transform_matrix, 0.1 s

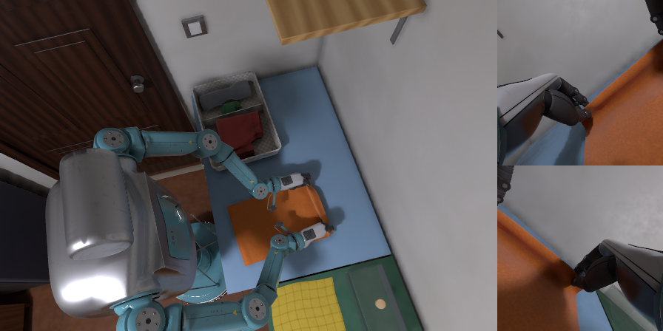R 635 -132 843, 63 0 -77, 77 0 63, 2, tips 13 36 125, 20 51 125, 5 54 127. L 634 72 842, 63 0 -78, -78 0 -63, 2, tips 18 -36 125, 25 -52 126, 4 -54 125. Base. Camera 363 -256 2044, 5 37 -93, 95 -32 -7
right matrix: 0.000 0.775 0.632 0.635 1.000 -0.004 0.005 -0.132 0.006 0.632 -0.775 0.843; gripper: 0.002; thumb: 0.013 0.036 0.125; index: 0.020 0.051 0.125; middle: 0.005 0.054 0.127
left matrix: 0.001 -0.775 0.631 0.634 -1.000 -0.003 -0.002 0.072 0.004 -0.631 -0.775 0.842; gripper: 0.002; thumb: 0.018 -0.036 0.125; index: 0.025 -0.052 0.126; middle: 0.004 -0.054 0.125
base: 0.000 0.000 0.000

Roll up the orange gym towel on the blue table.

right matrix: 0.000 0.706 0.708 0.626 1.000 -0.004 0.004 -0.132 0.006 0.708 -0.706 0.839; gripper: 0.000; thumb: 0.018 0.065 0.112; index: 0.019 0.033 0.117; middle: 0.005 0.041 0.120
left matrix: 0.001 -0.706 0.708 0.625 -1.000 -0.004 -0.002 0.072 0.004 -0.708 -0.706 0.838; gripper: 0.000; thumb: 0.018 -0.064 0.112; index: 0.019 -0.036 0.118; middle: 0.005 -0.045 0.121
